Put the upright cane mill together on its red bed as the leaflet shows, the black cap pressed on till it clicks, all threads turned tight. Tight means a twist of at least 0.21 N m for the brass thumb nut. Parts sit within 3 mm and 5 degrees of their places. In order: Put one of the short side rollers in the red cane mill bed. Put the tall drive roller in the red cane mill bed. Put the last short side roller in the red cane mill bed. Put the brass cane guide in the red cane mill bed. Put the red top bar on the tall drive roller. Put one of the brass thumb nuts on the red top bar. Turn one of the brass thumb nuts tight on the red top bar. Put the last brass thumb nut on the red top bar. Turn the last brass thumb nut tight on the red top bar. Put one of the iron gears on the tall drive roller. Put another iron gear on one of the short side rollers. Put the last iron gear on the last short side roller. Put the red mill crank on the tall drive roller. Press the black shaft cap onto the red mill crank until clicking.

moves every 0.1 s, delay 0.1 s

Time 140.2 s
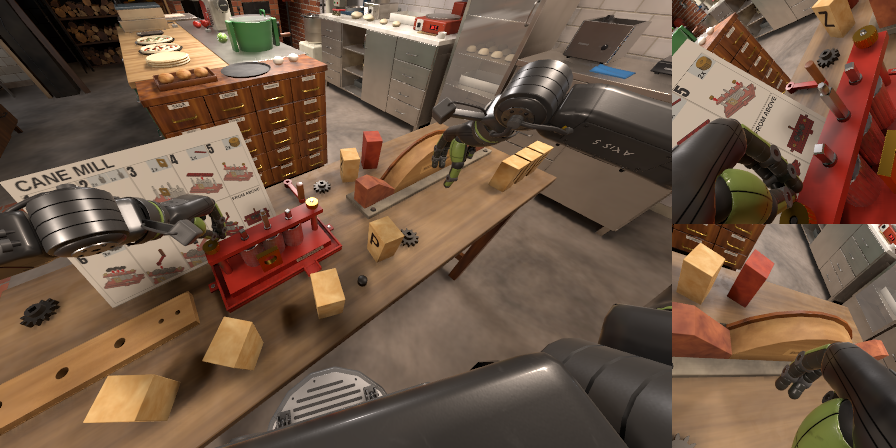C549 R561577357500600500502500600057t515511624i524583626m506582625r490540566l479539559e621540284 L438593320501599511484511402000t514452623i524448625m506445627r490459561l479460555e370546245

L515501485l500499498
L509499481r500499497l500499498
L499499479
L489499479t502495498i499501500m500505498r500499498l500499498
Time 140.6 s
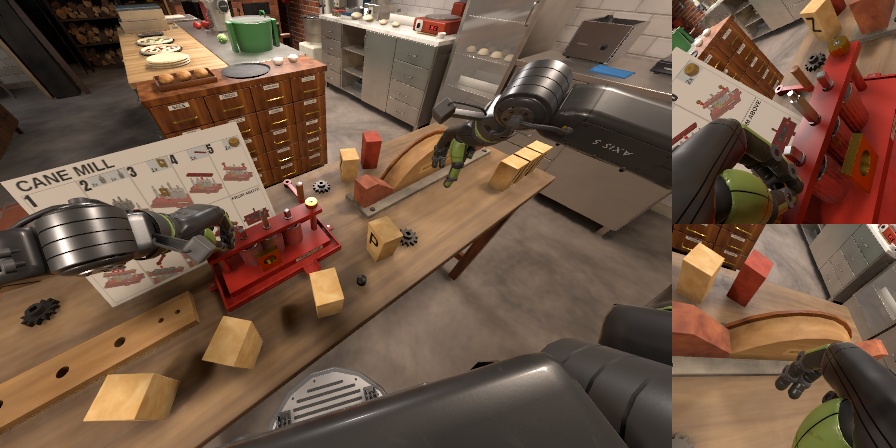C549 R561577357500600500502500600057t515511624i524583626m506582625r490540566l479539559e621540285 L443593313501599511484511402000t514454623i524449624m506447626r490458557l478458552e371546248

L481499484t502499499i499499500m500503499l501500500
L477499492r500500501l501501501
L474500501r500501503l501502503
L475502508500499500500t501497499i500501500m499501500
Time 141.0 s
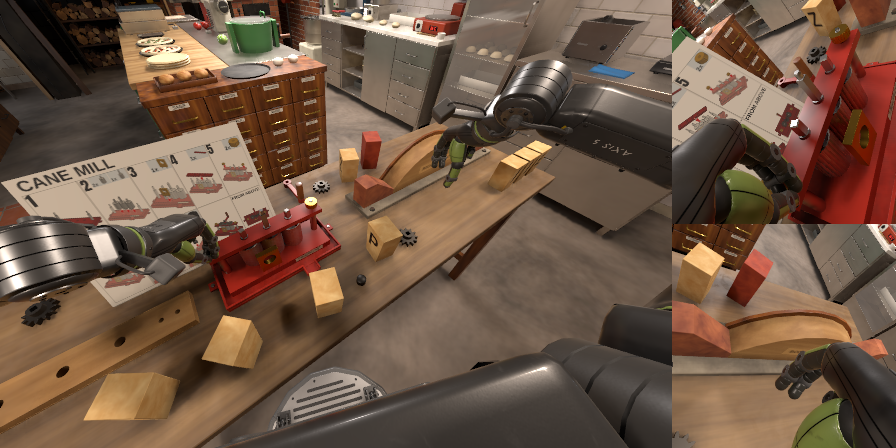C549 R561577357500600500502500600057t515511624i524583626m506582625r490540566l479539559e620540286 L435592308501599511484511402000t515457624i523447625m506449625r490457557l479459552e367547237

L480502512m499500500r500501502
L486501517l500500501
L494501521r500500501l500500501
L506500522i501496501e504494522
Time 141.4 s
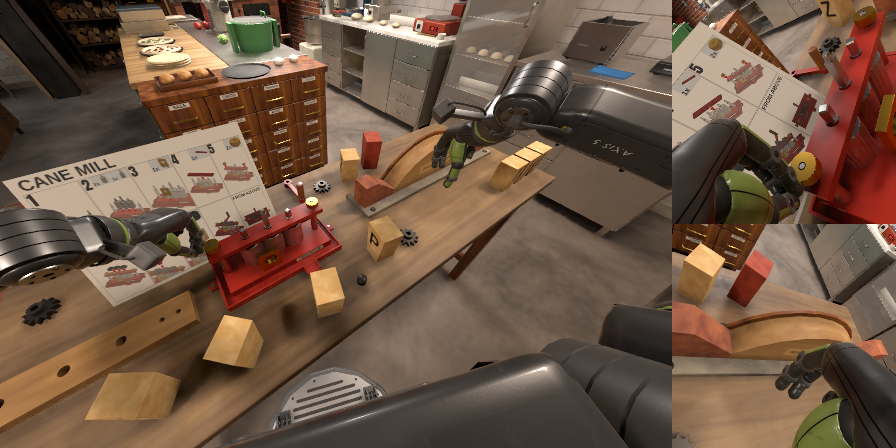C549 R561577357500600500502500600057t515511624i524583626m506582625r490540566l479539559e621540286 L429593313501599511485511402000t514458624i523452623m505448625r490459560l479460554e367548233

L517500520t502495498
L523500513m500502499
L524499504
L521499497t504493498i500502500m500505498
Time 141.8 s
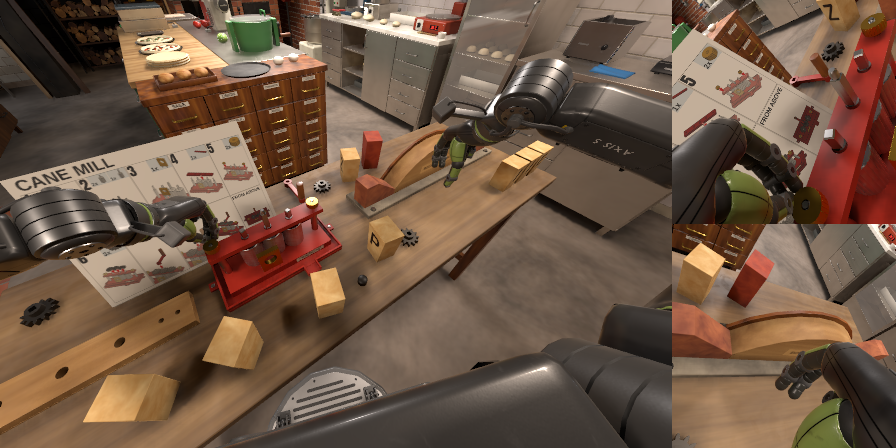C549 R561577357500600500502500600057t515511624i524583626m506582625r490540566l479539559e621540285 L434593320501599511485511402000t511455623i524448624m505447626r490458560l479460555e369546242

L519500491t505490497i499505499m500508496r499500499l500500499
L519501488t503490497i498506498m500509496r499499498l500499498
L516501485r500499497
L509500482l500499498
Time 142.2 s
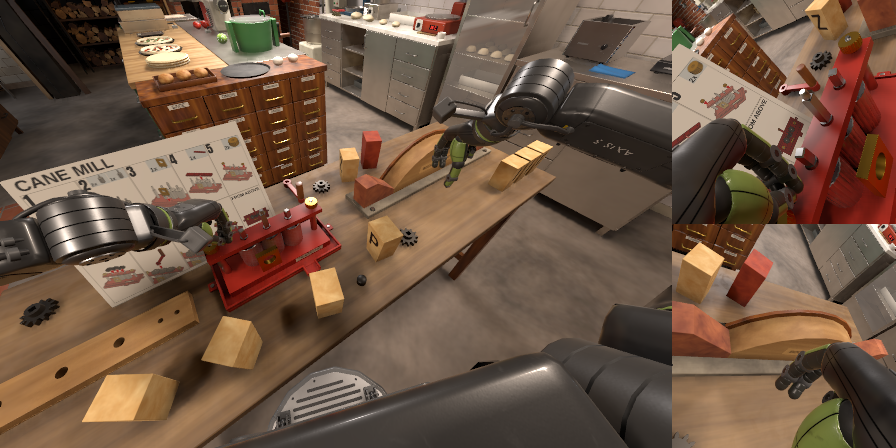C549 R561577357500600500502500600057t515511624i524583626m506582625r490540566l479539559e621540285 L441593317501599511485511402000t514453623i524449625m506447626r490458559l478459553e371546248

L500499479t503489496m500509496r500499498
L489499480t502497498i500501499m500505497r500499498l500499498
L481499485t502500500i501500500m500503498r500500499l500500499
L478499492m499503498r500501501l501501501
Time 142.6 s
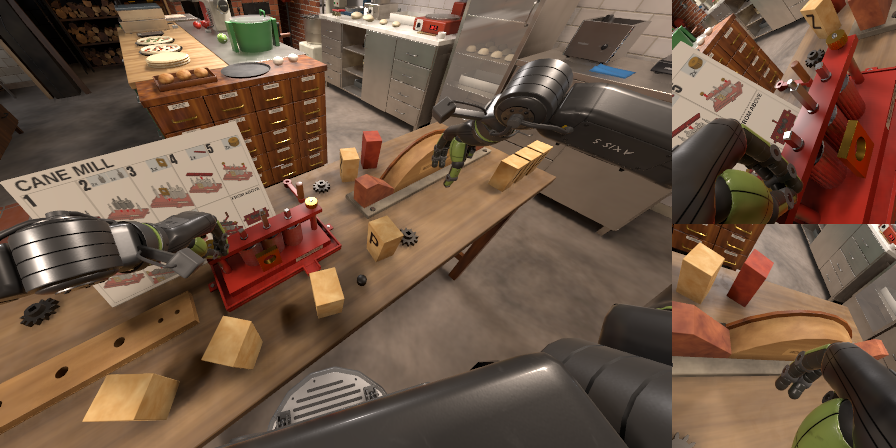C549 R561577357500600500502500600057t515511624i524583626m506582625r490540566l479539559e621540285 L440593309502599511484511402000t514454623i524448625m507447626r490457556l478458551e369546243

L474500501t501499499r500501503l501501503
L474501508t501498499m499501500r500501503l501501503
L479502513t501498499r500501502
L486501517i499499500
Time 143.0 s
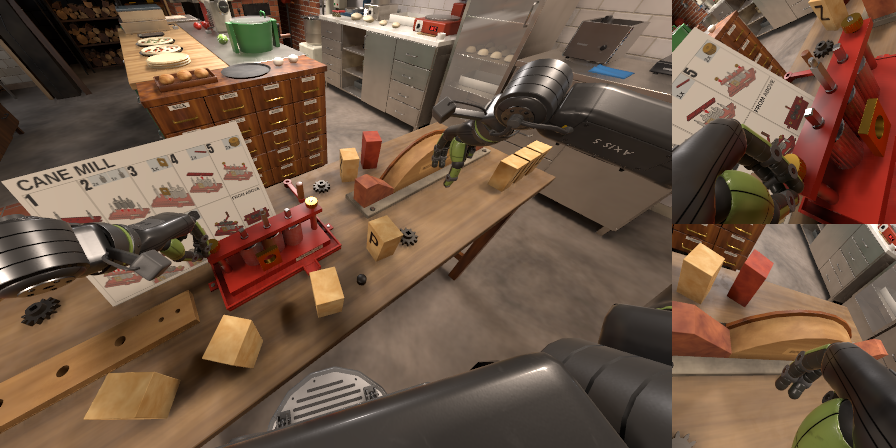C549 R561577357500600500502500600057t515511624i524583626m506582625r490540566l479539559e621540285 L431593310502599511484511402000t515456623i524450624m506448626r490458559l479459554e367548233

L495501521i500497501r500500501l500500501e502497513
L507500523t502497499e505494525
L517500520i502495502
L523501513
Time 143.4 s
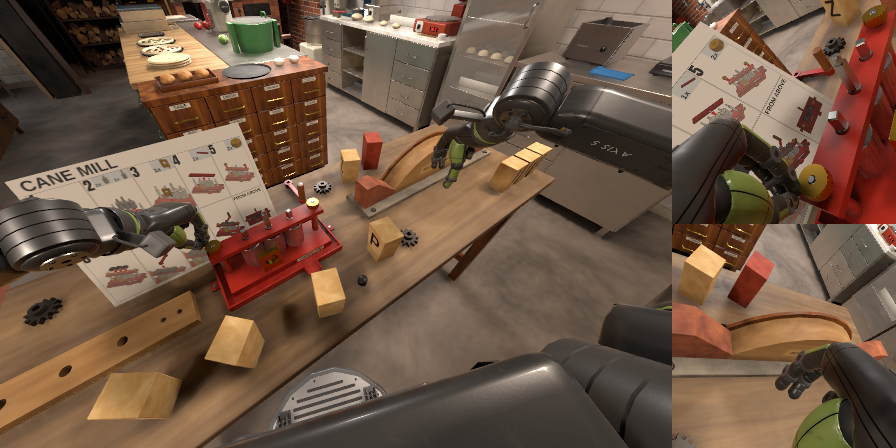C549 R561577357500600500502500600057t515511624i524583626m506582625r490540566l479539559e622540285 L430594318501599511485511402000t514457623i523450624m506448626r490458560l478459555e368548237

L524500504
L521499497t504494498i499502499m500504498
L519500491t504491497i498505498m500508496r500500499l500500499
L519501488t503492497m500509495r500499497l500499498
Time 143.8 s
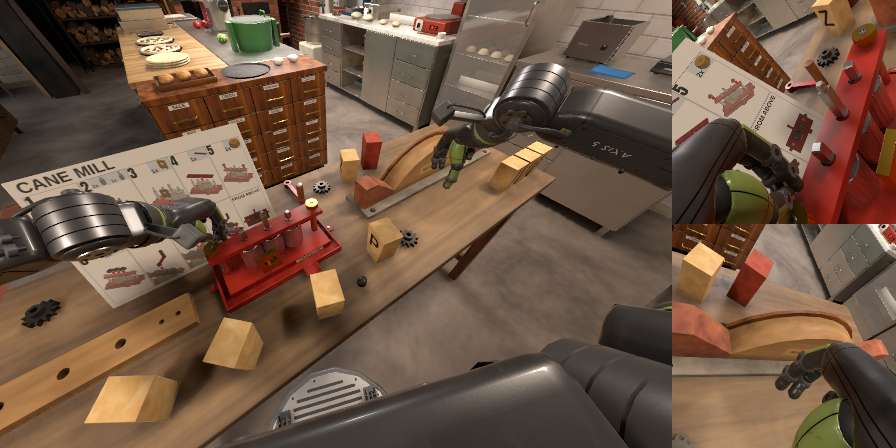C549 R561578357500600500502500600057t515511624i524583626m506582625r490540566l479539559e621540284 L438594320501599511485511402000t514452622i524447625m506446627r490458560l478459555e370547245

L516501486t502492497
L509499482r499499497l500499498
L500499479t502491497i498505498l500500498
L489499479t501498499i499502499m500505498r500499498l500499498
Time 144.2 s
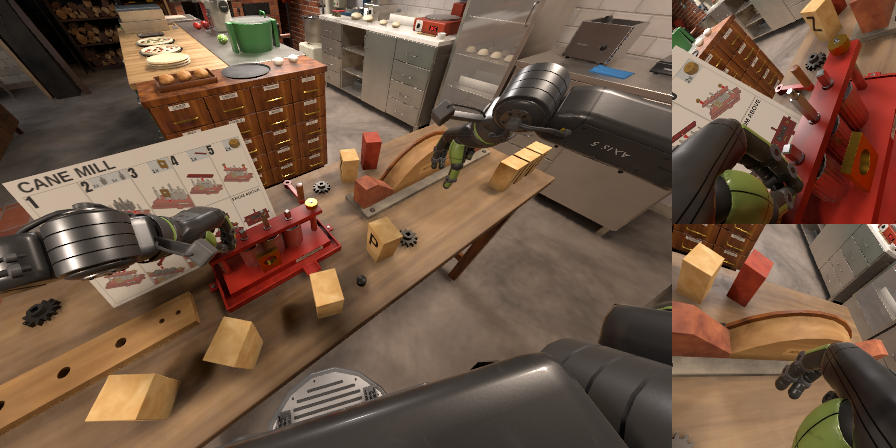C549 R561578357500600500502500600057t515511624i524583626m506582625r490540566l479539559e621540285 L443594313501599511485511402000t514452622i524448625m506447626r490457557l478458552e371547248

L481499484t501501500i500501500m500503499r500500499l501500499
L477499493i501500500r500501502l501501501
L474500502t501500500m499502499r500501503l501501503
L474502508t501499499r500501503l501501503
